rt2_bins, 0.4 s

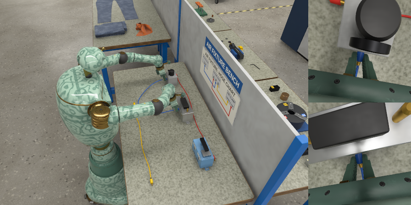R 586 -30 56, 30 -5 -95, -18 -98 0, 15. L 652 344 56, 29 -6 -95, -18 -98 0, 15. Base. Camera 26 -1122 1281, 24 69 -69, 93 -36 -3

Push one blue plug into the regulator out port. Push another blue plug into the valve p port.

0 131 128 127 128 127 127 254 131 128 128 128 127 127 255 128 128 128
